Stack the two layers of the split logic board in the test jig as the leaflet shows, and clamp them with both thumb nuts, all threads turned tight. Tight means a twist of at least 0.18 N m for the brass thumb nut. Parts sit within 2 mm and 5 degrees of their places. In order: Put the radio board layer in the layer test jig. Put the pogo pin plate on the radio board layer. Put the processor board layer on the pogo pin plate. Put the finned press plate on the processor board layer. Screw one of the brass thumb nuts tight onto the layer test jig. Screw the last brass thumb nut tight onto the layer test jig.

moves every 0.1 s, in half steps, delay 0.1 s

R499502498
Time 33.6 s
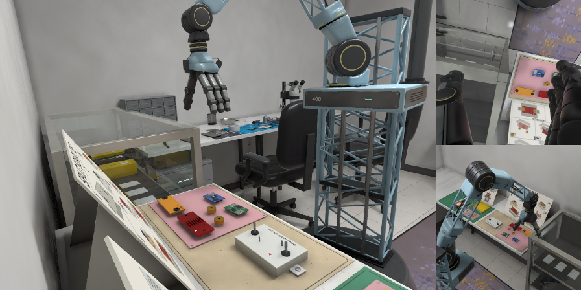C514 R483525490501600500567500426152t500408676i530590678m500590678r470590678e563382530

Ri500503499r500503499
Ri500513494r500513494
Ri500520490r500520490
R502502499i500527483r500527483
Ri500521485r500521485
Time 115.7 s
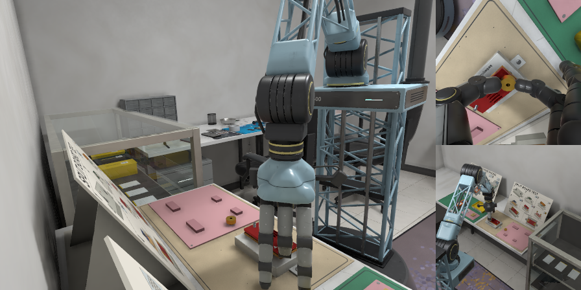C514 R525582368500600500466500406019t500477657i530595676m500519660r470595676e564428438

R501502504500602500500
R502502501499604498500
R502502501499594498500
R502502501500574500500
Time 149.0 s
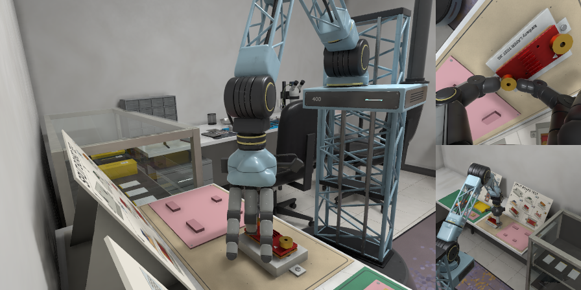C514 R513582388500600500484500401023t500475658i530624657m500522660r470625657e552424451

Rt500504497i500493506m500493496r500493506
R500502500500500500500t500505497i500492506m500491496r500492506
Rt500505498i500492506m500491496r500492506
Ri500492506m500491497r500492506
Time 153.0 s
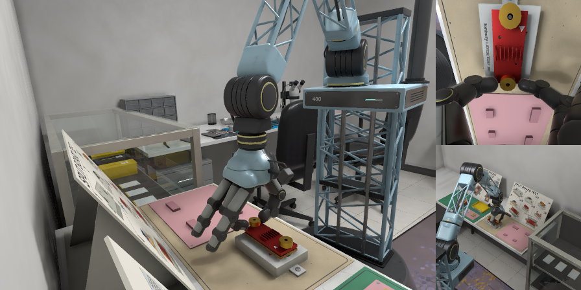C514 R513582388500600501421500439032t500471658i530624658m500526660r470624657e561423443

R500502500500412500500m500495500
R499504498500428500500t500504500m500495500
R498506499500450500500m500495500
R500504500500478500500t500500499i500499501m500497498r500499501
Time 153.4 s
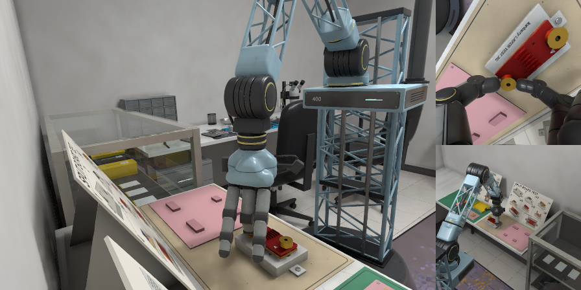C514 R513582388500600500476500403023t500475658i530624657m500521660r470624657e554424449

Rt500502498i500494505m500494496r500494505
Rt500504497i500493506m500491495r500493506
Ri500492506r500492506
R500502500500512500500t500505498i500492506m500490496r500492506
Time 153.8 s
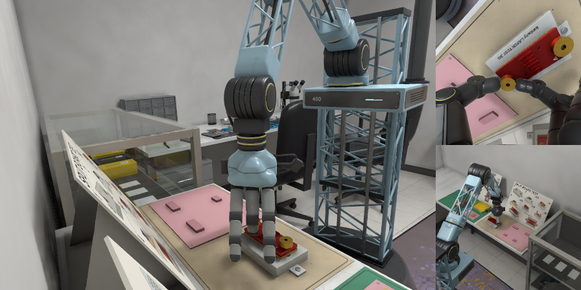C514 R513583387500600500486500401021t500476657i530620661m500520659r470620661e552424450

R501502502500534500500i500492506r500492506
R502502501500560500500i500492505r500492505
R502502501500582500500t500505498i500492505r500492505
R502502501499596498500i500492505r500492505
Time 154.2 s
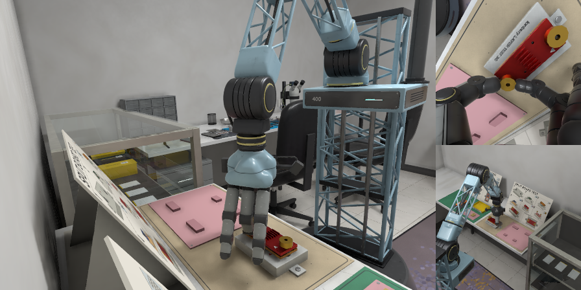C514 R512583388500600500462500408020t500476657i530610668m500519659r470610668e555424448

R502502499499600498500i500492505r500492505
R502502499500600500500i500492504r500492504
R504502499501598502500
R503502497500598500500i500496502r500496502
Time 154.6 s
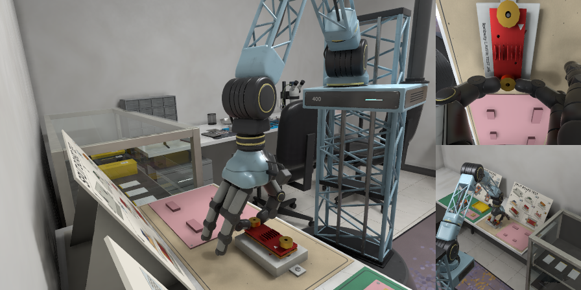C514 R513583388501600500409501457020t500476657i530600674m500519659r470600674e563424442

R503502497500600500500i500496501r500496502
R503502497500600500500
R503502495500600500500
R501502496500600500500
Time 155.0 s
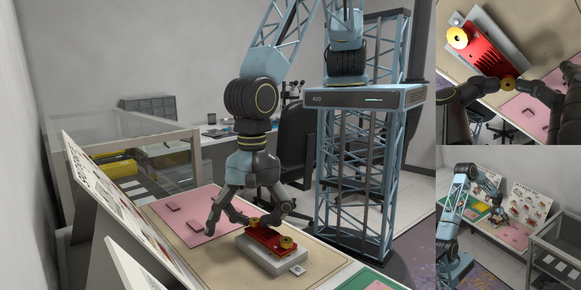C514 R513583388500600500405500531020t500476657i530594676m500519659r470595676e572425435

R501502496500598500500
R500502494500598500500e550520465
R500502494500600500500
R498502494501592502500
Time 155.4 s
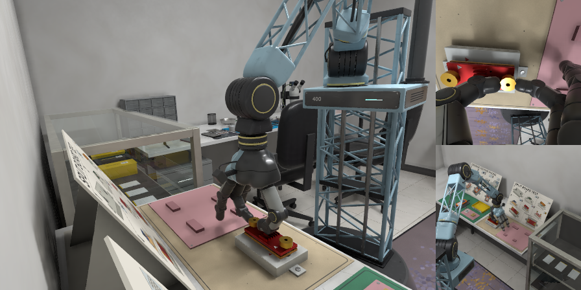C514 R514583388501600500452500588020t500476657i530594676m500519659r470595677e582429428

R498502494500574500500
R499502496500550500500t500503499m500495498
R497502497500526500500t500501500m500499500
R497502497501498502500t500499500m500500501
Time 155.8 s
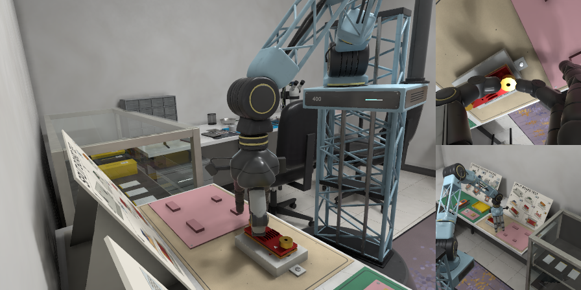C514 R514583388500600500506500600020t500477657i530594676m500520660r470595677e589432424

R498502499501468502500m500500499
R498500501500440500500t500498500m500500499
R498500501500420500500t500498500
R496498501500408500500t500495500i500504498m500504500r500504498
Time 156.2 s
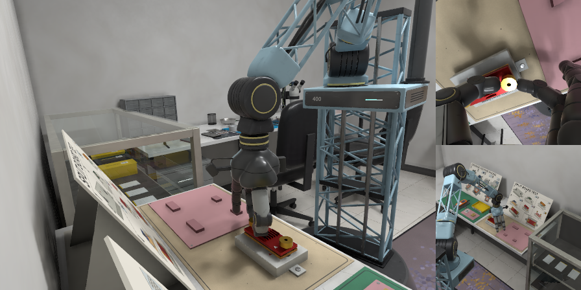C514 R514583388500600500486500599024t500476657i530594676m500523660r470595677e587431425

R498500501500402500500t500496500
R498500501500402500500i500507497r500507497
R499502502500402500500i500513493r500515491
R501502502500402500500i500520488r500516490
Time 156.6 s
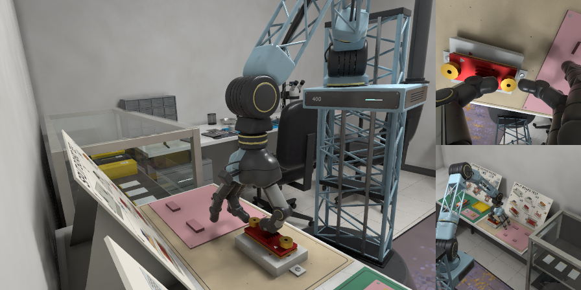C514 R513582388500600500423500564031t500472657i530598674m500526660r470599675e578427431

R498502501500402500500t500500501i500518488r500516489
R498502501500402500500t500500501i500514490r500513490
R498502501500402500500r500510492
R498502501500402500500i500505496
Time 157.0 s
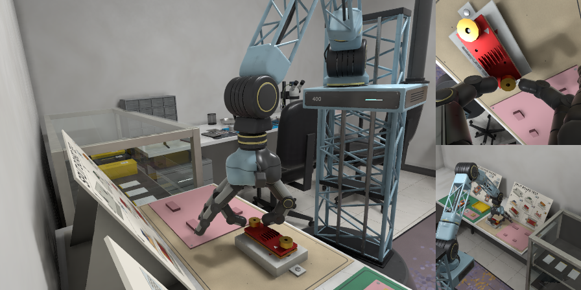C514 R513582388500600500400500494032t500471658i530619661m500527660r470618662e569424438

R498502499500402500500
R498502499500402500500t500503500m500497500r500502499
R500502500501402502500t500505500i500501499m500495500
R500504500501410502500m500495500
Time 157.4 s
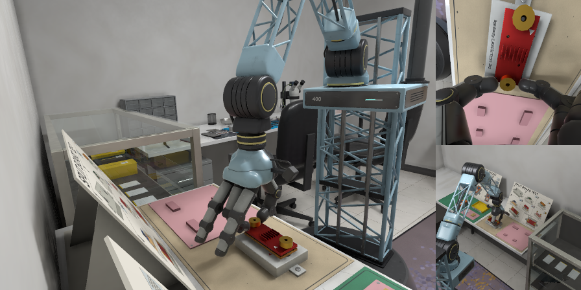C514 R513582388500600500432500427031t500472658i530624657m500526660r470624657e559423445

R499506498500426500500t500504500m500495500
R499506498500448500500t500503500m500495500
R500504500500476500500t500498500m500495500
Rt500500499i500500501m500498499r500499501
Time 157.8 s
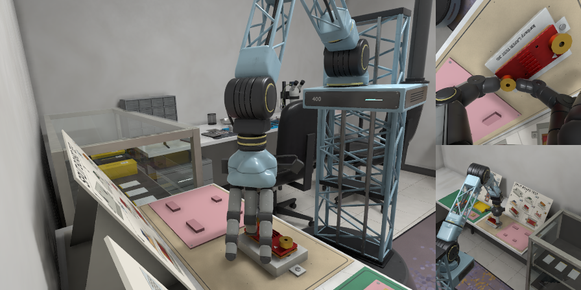C514 R513583388499600500483500401022t500476658i530624657m500521660r470625657e553424450

Rt500502498i500496504m500494497r500496503
Rt500504498i500493506m500494496r500492506
R500502500500510500500t500502499i500493506m500497498r500493506
R500502500500532500500i500492506r500492506
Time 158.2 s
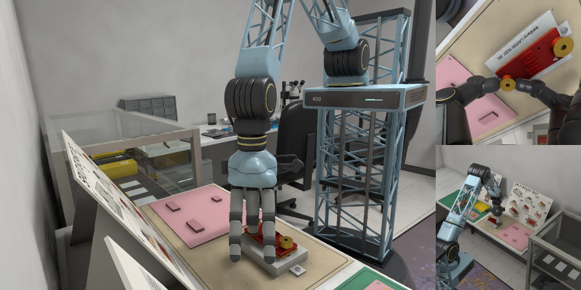C514 R513583387500600500485500401021t500475657i530621660m500519660r470620661e553424450

R501502502499556498500t500502499i500492506m500496498r500492506
R501502502499580498500t500503499i500492506m500494498r500492506
R501502502500594500500i500492505m500493497r500492505
R501502502500598500500t500504498i500492505r500492505
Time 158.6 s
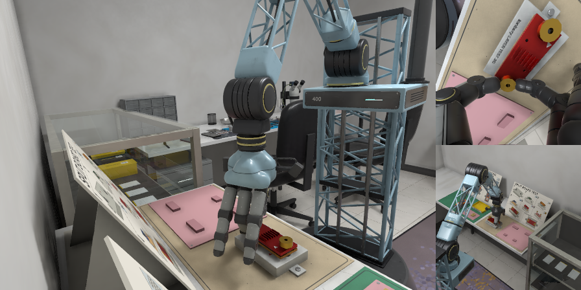C514 R513583388500600500447500415021t500476657i530612667m500520660r470611668e557424447

R502502501500600500500i500493504m500492496
R502502501500600500500i500493504r500494503
R502502499500598500500t500506498i500494503m500490496
R502502499500598500500i500495502r500495502
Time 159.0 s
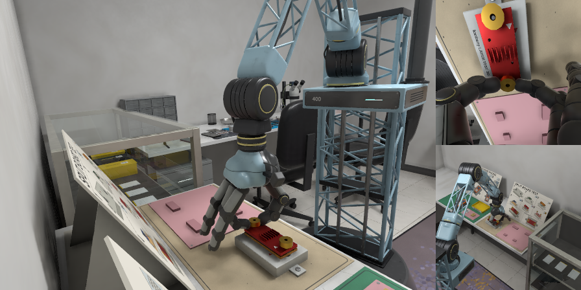C514 R513583388500600500403500475020t500476657i530603673m500519659r470603673e566424440

R502502499500600500500i500496502r500495502
R502502499498600501500i500496502m500491496r500495502
R501502498498598501500
R501502498500598500500
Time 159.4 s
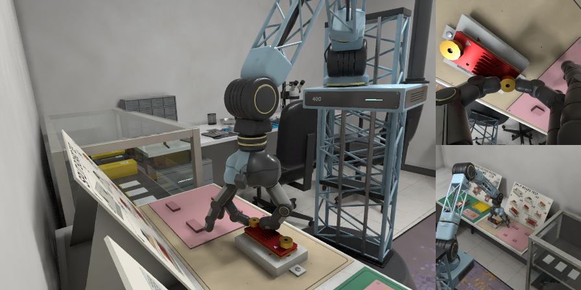C514 R513583388500600500413500549019t500477657i530597676m500519659r470596675e575426433

R501502496500598500500
R501504496500596500500
R501504496500590500500
R499502496500576500500e538522473
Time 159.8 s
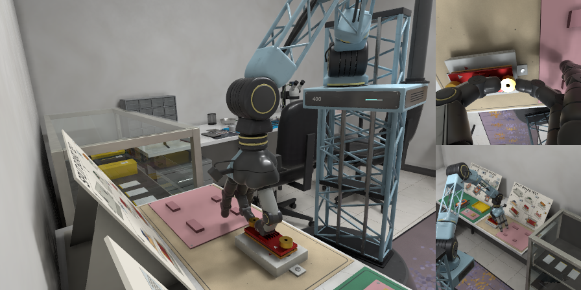C514 R514583388500600500470500595019t500477657i530595676m500519660r470595676e584430427

R499502496500556500500t500503499m500493497
R499502496500528500500t500501500m500498500
R499502498502502499500t500499500m500499500
R500502500502472499500t500499500m500499500
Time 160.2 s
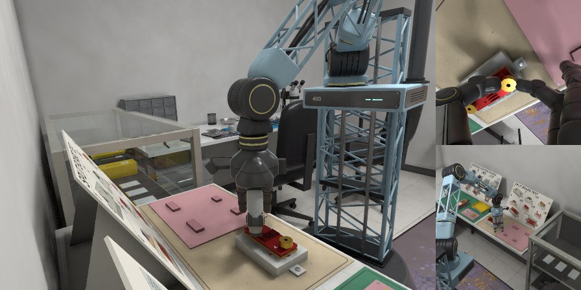C514 R514583387500600500513500599020t500477658i530595676m500520660r470595676e589433423

R500500500500444500500t500498499m500500499
R498498501501422502500m500500499
R498498501501408502500t500495500m500503499
R498502501500402500500t500495500i500512493m500505499r500512494
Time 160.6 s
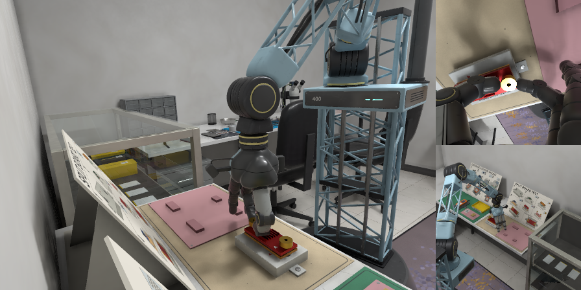C514 R514582388500600500476500597024t500475657i530595676m500523661r470595676e586430426

R499502502502400499500t500497500i500517491m500505499r500520489
R499502502502400499500t500499501i500520488m500503500r500520488
R500502500500400500500i500515489m500500501r500516489
R498502501500400500500i500507495m500499500r500511491
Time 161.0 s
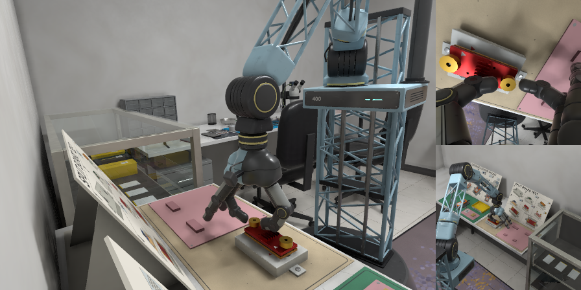C514 R513582388500600501416499554033t500471657i530613667m500527660r470612667e577426432

R499500502500402500500i500506495m500499500r500507494
R500502500500402500500i500505496
R500502500500400500500i500506494r500502498
R498502501500400500500
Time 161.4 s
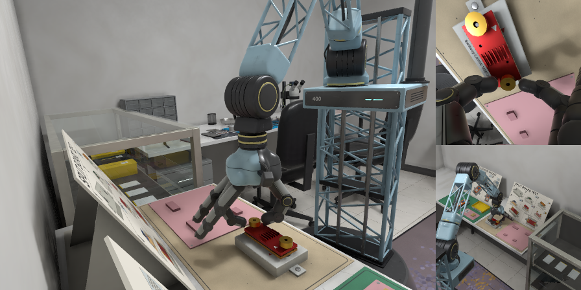C514 R513582388499600500402499480032t500471658i530620661m500527660r470623658e567424439

R498502499500402500500t500502500m500498500r500501499
R499504498502402499500t500505500m500495500
R499506498502406499500
R499506498500422500500t500504500m500495500
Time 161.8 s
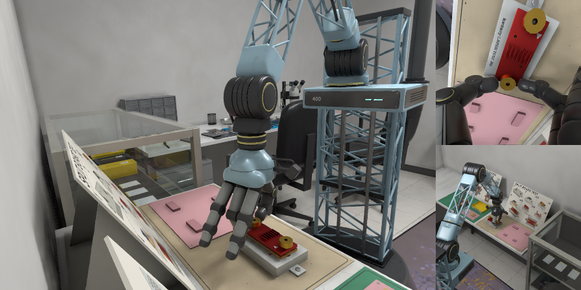C514 R513582388500600500444500417029t500473658i530619662m500525660r470624657e558423446

R500504500500442500500t500503500m500495500
R500504500500470500500t500498500m500499500
R500504500500492500500t500500498i500505496m500497498r500499501
Rt500502497i500501499m500494496r500494505
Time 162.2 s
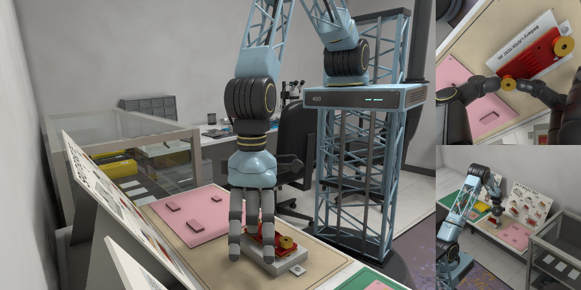C514 R513583388500600500485500401022t500476659i530619662m500521660r470624657e553424450

Rt500505497i500496503m500491495r500493506
Ri500493506m500492496r500492506
Rt500505499i500494505m500491497r500492506
Ri500496503r500492506
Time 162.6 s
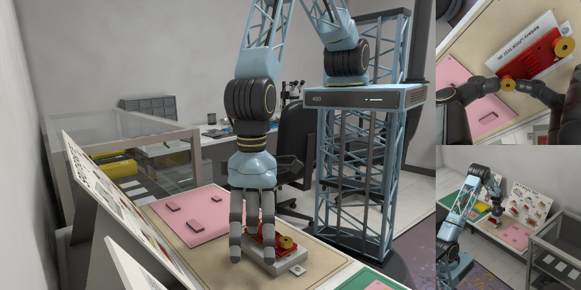C514 R513583387500600500485500401020t500477657i530614666m500519659r470618663e553424450

R500500500500506500500i500496503r500492505
R500502500500528500500m500491496r500492505
R501502502500556500500i500498501r500492505
R501502502500580500500r500492505
